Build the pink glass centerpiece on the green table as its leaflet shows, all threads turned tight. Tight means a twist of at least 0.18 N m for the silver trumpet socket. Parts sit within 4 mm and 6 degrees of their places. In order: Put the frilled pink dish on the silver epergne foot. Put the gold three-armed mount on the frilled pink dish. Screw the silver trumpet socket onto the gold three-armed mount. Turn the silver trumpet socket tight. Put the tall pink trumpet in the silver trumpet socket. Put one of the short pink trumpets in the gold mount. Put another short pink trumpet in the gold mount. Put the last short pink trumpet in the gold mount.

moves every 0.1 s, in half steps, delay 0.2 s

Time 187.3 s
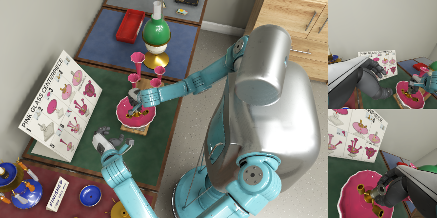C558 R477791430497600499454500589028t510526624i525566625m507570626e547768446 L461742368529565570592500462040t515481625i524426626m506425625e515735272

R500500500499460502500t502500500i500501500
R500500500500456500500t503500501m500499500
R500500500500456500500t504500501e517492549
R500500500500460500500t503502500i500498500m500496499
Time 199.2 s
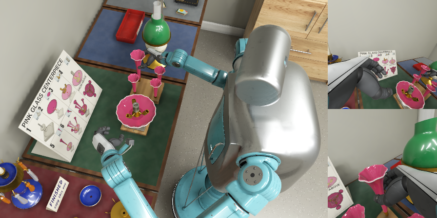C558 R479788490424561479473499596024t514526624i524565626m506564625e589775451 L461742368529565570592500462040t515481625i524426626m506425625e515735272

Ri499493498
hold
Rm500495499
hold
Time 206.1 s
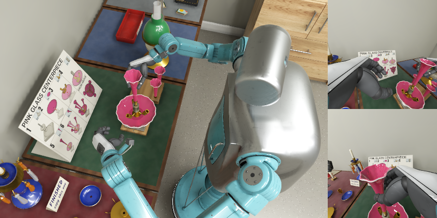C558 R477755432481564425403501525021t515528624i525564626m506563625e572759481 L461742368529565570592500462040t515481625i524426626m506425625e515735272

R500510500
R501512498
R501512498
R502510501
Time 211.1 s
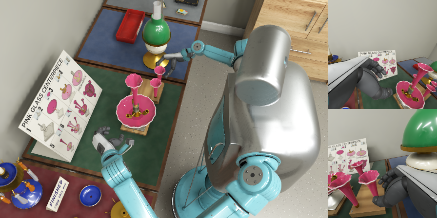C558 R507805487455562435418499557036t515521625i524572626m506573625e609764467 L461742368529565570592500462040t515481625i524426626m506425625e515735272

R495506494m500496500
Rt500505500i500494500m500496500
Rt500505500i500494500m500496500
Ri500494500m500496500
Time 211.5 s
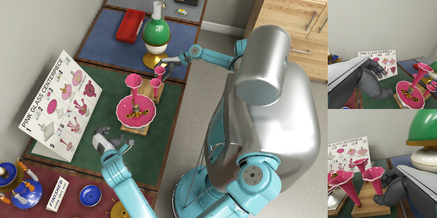C558 R505807484455562435418499557029t516525625i524568626m507569625e607766465 L461742368529565570592500462040t515481625i524426626m506425625e515735272

Rt499505500i500494500m500496500
Rt499500500m500496500
Ri500499499m500496500
Rm500496500
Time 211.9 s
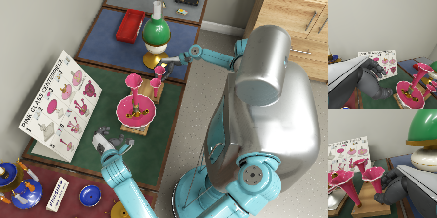C558 R505807484455562435418499557019t515529625i524562626m506564625e607766465 L461742368529565570592500462040t515481625i524426626m506425625e515735272

Rm500495500
R500490500m500495500
R500478500t500504499m500500499
R500464500t501509498i499498500m500499499
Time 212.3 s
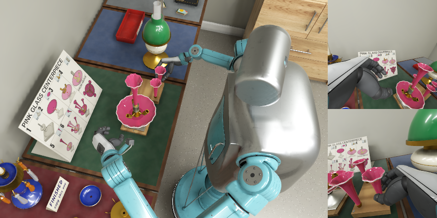C558 R505807484455562435418499557018t515528625i524561625m506560625e607766465 L461742368529565570592500462040t515481625i524426626m506425625e515735272

R500458500t501513497i499496499m500498498
R500460500i499495499m500495498
R500466500i499494498
R500480500
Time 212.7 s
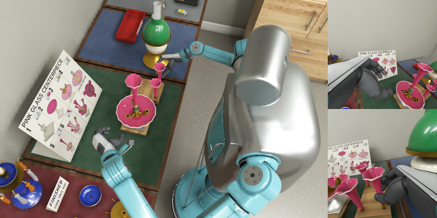C558 R505800484455562435418499557016t515530624i524562625m507561625e609764467 L461742368529565570592500462040t515481625i524426626m506425625e515735272

R500492500m499494498
hold
hold
hold
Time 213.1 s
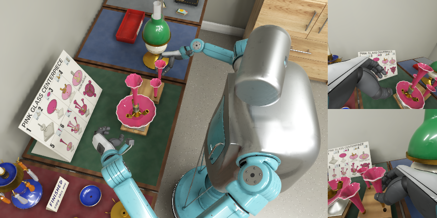C558 R505796484455562435418499557015t515530624i524561625m507560625e611763468 L461742368529565570592500462040t515481625i524426626m506425625e515735272

R485478494497490497500
R468454487496482493500
R450436477497474489500
R439428468497468489500
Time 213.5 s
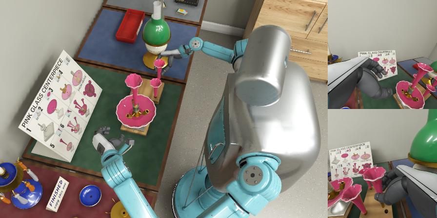C558 R504794483457561434416500554015t515530624i524561625m506560625e610762470 L462742368529565570592500462040t515481625i524426626m506425625e515735272

R429428457498464487500
R426434447500466485500
R425442437504466485500
R425452428508468488500
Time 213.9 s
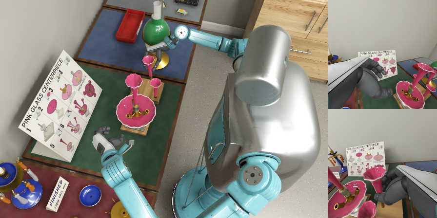C558 R491779475482563424406511531015t515530624i524561625m506560625e595756484 L462742368529565570592500462040t515481625i524426626m506425625e515735272

R424460424512470489500
R424468418513470489500
R425474412513470489500
R431480407512470489500
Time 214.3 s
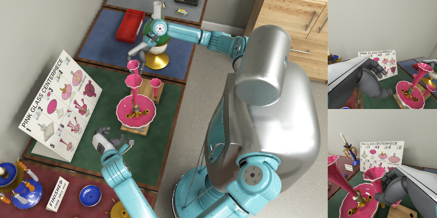C558 R476769459507568427402519509015t515530624i524561625m506560625e570749490 L462742368529565570592500462040t515481625i524426626m506425625e515735272

R438490403512468487500
R448500398510468486500
R459512395509468484500
R470522394507470481500
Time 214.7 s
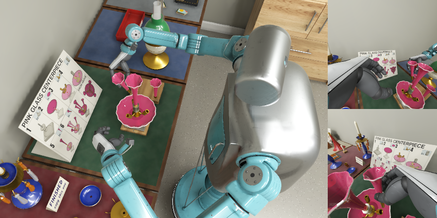C558 R463767440530573438405529489015t515530624i524561625m506560625e544745481 L461742368529565570592500462040t515481625i524426626m506425625e515735272

R481530399506472481500
R492534412504476485500
R501536444503482490500
R507534477502490494500
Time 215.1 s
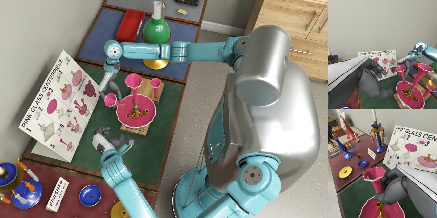C558 R458772418552569450415543470015t515530624i524561625m506560625e525740464 L461742368529565570592500462040t515481625i524426626m506425625e515735272

R506522495
hold
hold
hold
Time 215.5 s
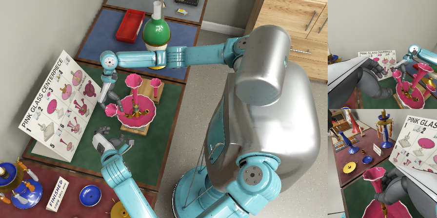C558 R459778413558568455419547465015t515530624i524561625m506560625e521739456 L461742368529565570592500462040t515481625i524426626m506425625e515735272

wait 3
R499502502
R501506504
R503508505
R503508505
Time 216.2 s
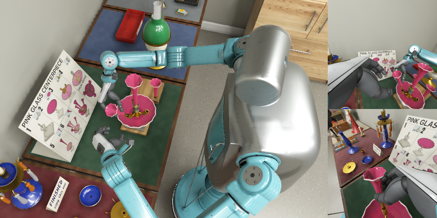C558 R459778414558568455418546465015t515530624i524561625m506560625e521739457 L461742368529565570592500462040t515481625i524426626m506425625e515735272

R503508505
R503510503
R505510504
R505510504
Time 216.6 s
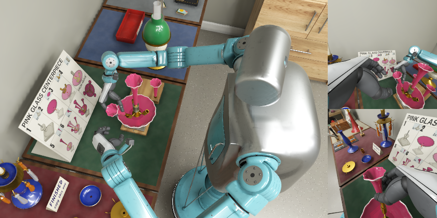C558 R460780415558568455418546465015t515530624i524561625m506560625e522740457 L461742368529565570592500462040t515481625i524426626m506425625e515735272

R503510503
R503510503
R503510503502500501500
R505508504
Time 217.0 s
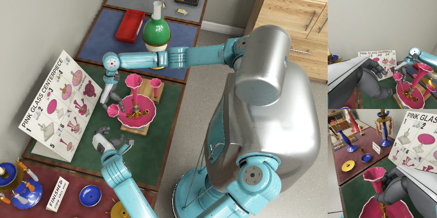C558 R460782415558568455418546465015t515530624i524561625m506560625e523741458 L461742368529565570592500462040t515481625i524426626m506425625e515735272

R505508504
R505510504
R503510503
R503508503502498501500
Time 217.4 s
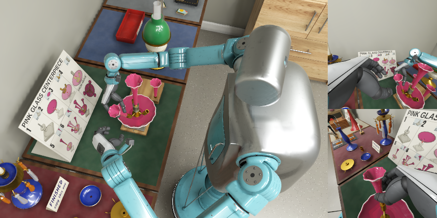C558 R461784416558568455418546466015t515530624i524561625m506560625e524743458 L461742368529565570592500462040t515481625i524426626m506425625e515735272

R503506503
hold
hold
hold
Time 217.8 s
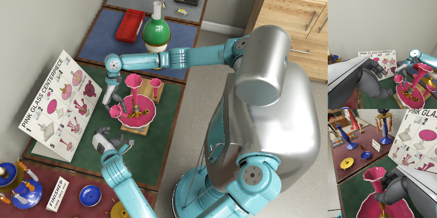C558 R462786417558569456419547465015t515530624i524561625m506560625e525743459 L461742368529565570592500462040t515481625i524426626m506425625e515735272

hold
Rt500510497
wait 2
R499500502t500505499i500497499m500497499
Rt501500500i500501500m500499500
Rt500499500m500501500
Rt500499500i500502500m500502500
Rt500498500i500502500m500503500
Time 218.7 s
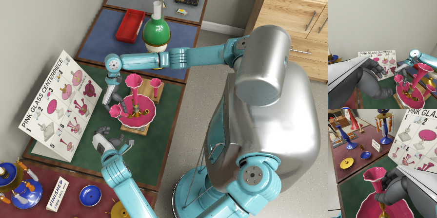C558 R462786417558569456419547465017t515529625i524562625m506560626e525743459 L461742368529565570592500462040t515481625i524426626m506425625e515735272

R498496501t500497500i500503500m500503500
R486482513t500492500i500508500m500510500
R478466527498502499500t500494500i500508500
R490452549497506503500
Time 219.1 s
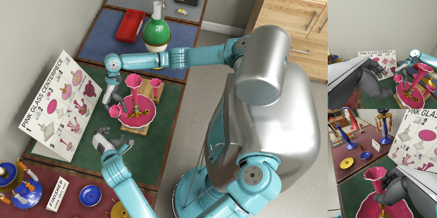C558 R462786417558569456419547465022t515527625i524564625m506563626e524743459 L461742368529565570592500462040t515481625i524426626m506425625e515735272

R509446571495508509500
R531448586492510512500
R547456589492512514500
R556464589492514514500
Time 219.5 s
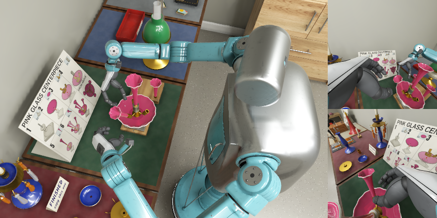C558 R461775429553570452415542468036t515522625i524572625m506572626e525740464 L461742368529565570592500462040t515481625i524426626m506425625e515735272

R560470588493516517500
R564480589494516519500
R566490588496516520500
R567502586498518520500
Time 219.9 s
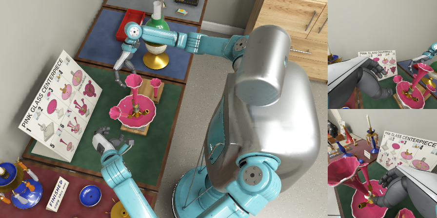C558 R472768448538573443407529476036t515521625i524572625m506572626e543744481 L461742368529565570592500462040t515481625i524426626m506425625e515735272

R568516582498520520500
R568538574494520519500
R567558563491520518500
R558578550487520515500
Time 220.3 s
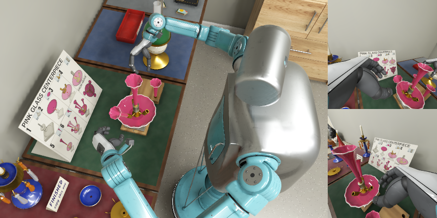C558 R484769463520577439402516488036t515521625i524572625m506572626e568745493 L461742368529565570592500462040t515481625i524426626m506425625e515735272

R552594536482518512500
R541602522477516508500
R531600509476512505500
R517580490482508503500
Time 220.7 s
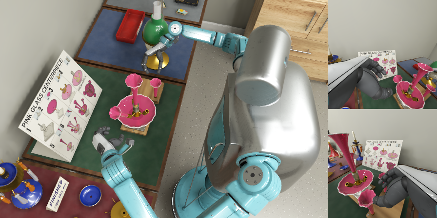C558 R496783474501572430400503501036t515521625i524572625m506572626e588752489 L462742368529565570592500462040t515481625i524426626m506425625e515735272

R507556477489504501500
R501528482
R500510492
R500500500
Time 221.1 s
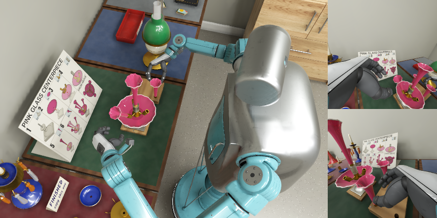C558 R500801472494561421400501508036t515521625i524572625m506572626e591760480 L461742368529565570592500462040t515481625i524426626m506425625e515735272

hold
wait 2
R499512483
R497526468
R496530462
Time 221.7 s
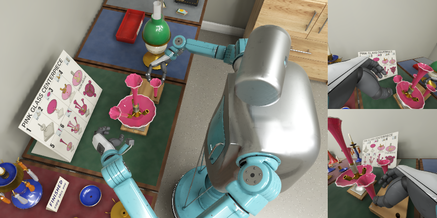C558 R500801472494561421400501508036t515521625i524572625m506572626e590761480 L461742368529565570592500462040t515481625i524426626m506425625e515735272

R497524468t501504500i500497500m500497500
R499514481t501506500i500495500m500494500
R500506492
Rt500505500i500495500m500494500
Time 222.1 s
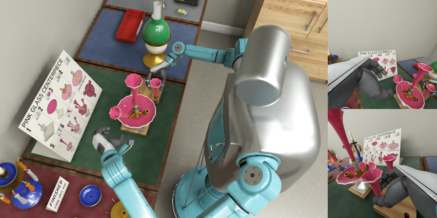C558 R499806465494561421400501508035t515522625i524572625m506572626e591764476 L461742368529565570592500462040t515481625i524426626m506425625e515735272

Rt500505500i500495500m500494500
Ri500495500m500494500
Rt500504500i500495500m500494500
Rt499500500i500495500m500499500
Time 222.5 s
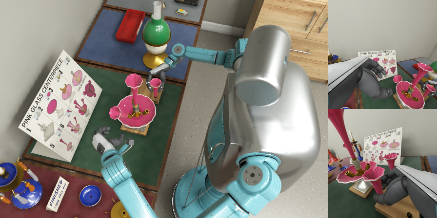C558 R499807464494561421400501508022t515528625i524565625m506564626e591764476 L461742368529565570592500462040t515481625i524426626m506425625e515735272

Ri500495500m500500499
Rt500505499i500499500m500497499
Rt501510498i499498499m500495498
R500490500t502514496i499497498m500493498
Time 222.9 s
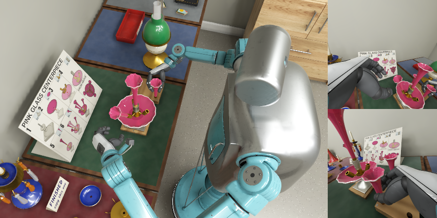C558 R499807464494561421400501508018t515529625i524561626m506562626e591764476 L461742368529565570592500462040t515481625i524426626m506425625e515735272

R500478500i499496498
R500466500i499495498m499493497
R500458500t501511497i499494498m499492497
R500458500
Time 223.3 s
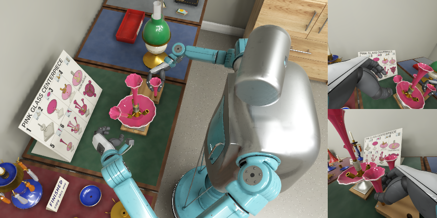C558 R499805464494561421400501508015t515531624i524561625m507561626e591763476 L461742368529565570592500462040t515481625i524426626m506425625e515735272

R500466500
R500480500
hold
hold
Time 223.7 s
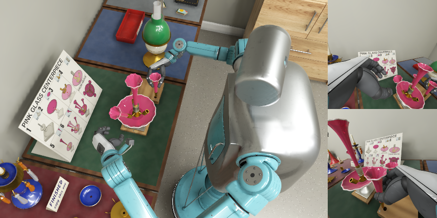C558 R499797464494561421400501508015t516531624i524561625m506560626e594761479 L461742368529565570592500462040t515481625i524426626m506425625e515735272

hold
hold
R507482483504496509500
R512464464508494517500
R518448445510494524500
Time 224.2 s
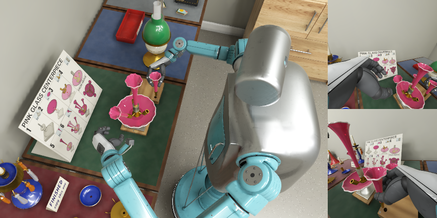C558 R499796464494561421400500507015t516531624i524561625m506560626e594761479 L461742368529565570592500462040t515481625i524426626m506425625e515735272

R521440433513492527500
R522436425515492529500
R519442420514490531500
R514452417513490533500
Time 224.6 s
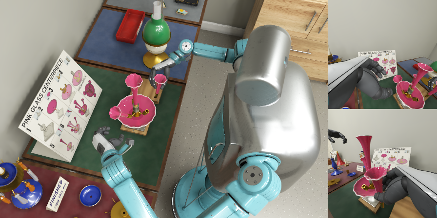C558 R503784452487567427402482501015t516531624i524561625m506560626e602761476 L462742368529565570592500462040t515481625i524426626m506425625e515735272

R506466412514490531500
R497480416513492529500
R490492426509492526500
R485508450505494518500
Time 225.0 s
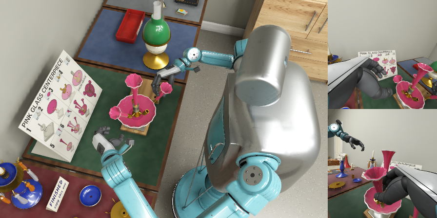C558 R505776434476570433409460492015t516531624i524561625m506560626e608763469 L462742368529565570592500462040t515481625i524426626m506425625e515735272

R484520475504496509500
R490518493
hold
hold
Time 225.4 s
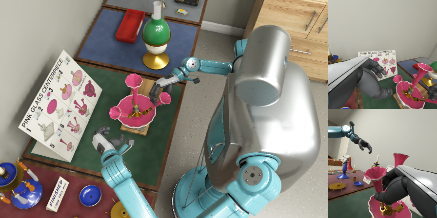C558 R502778425470570435414451486015t516531624i524561625m506560626e607767463 L461742368529565570592500462040t515481625i524426626m506425625e515735272

R500500500t499512497i499495499
hold
hold
hold
hold
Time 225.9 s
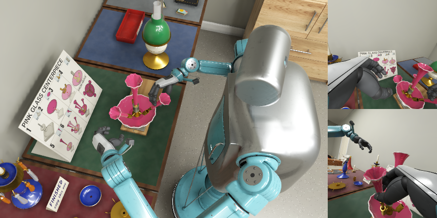C558 R501778425470570435414451486015t515531625i524561625m506560626e606767463 L462742368529565570592500462040t515481625i524426626m506425625e515735272

R498502499
R494506500
R492510500
R494510500
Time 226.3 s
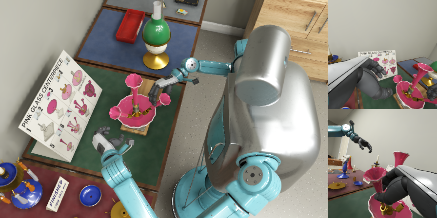C558 R501778425470570435414451486015t515531625i523560625m506560626e606768463 L462742368529565570592500462040t515481625i524426626m506425625e515735272

R496508501
R496508501
R494510500
R500498500
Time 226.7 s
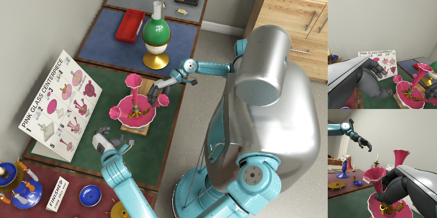C558 R500780425470570435414451486015t515531625i524560625m506560626e605768463 L462742368529565570592500462040t515481625i524426626m506425625e515735272

hold
hold
hold
hold
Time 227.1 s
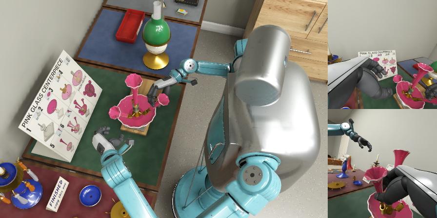C558 R500780425470570435414451486015t515531625i523560625m506560626e605768463 L461742368529565570592500462040t515481625i524426626m506425625e515735272

R500500500
R502498501
R504494499
R505492497
R502494499
